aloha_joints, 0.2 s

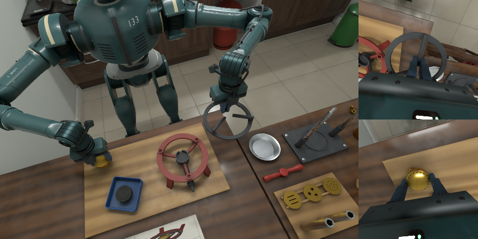R joints 81 50 -91 109 -98 84 -121, 430 -208 816, 0 0 -100, -1 100 0, 57. L joints 85 63 -79 110 90 -98 48, 425 294 912, -1 1 -100, -2 100 1, 8. Torso joints 318. Base. Camera 797 62 1491, -55 9 -83, 28 96 -9
[1.482, 1.099, -1.375, 1.922, 1.575, -1.703, 0.837, 0.07, 1.410, 0.876, -1.592, 1.903, -1.715, 1.469, -2.113, 0.51, 0.318, 0.000, 0.000, 0.000]

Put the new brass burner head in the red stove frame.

[1.485, 1.101, -1.373, 1.927, 1.574, -1.704, 0.839, 0.00, 1.483, 0.863, -1.539, 1.915, -1.634, 1.559, -2.066, 0.40, 0.318, 0.000, 0.000, 0.000]
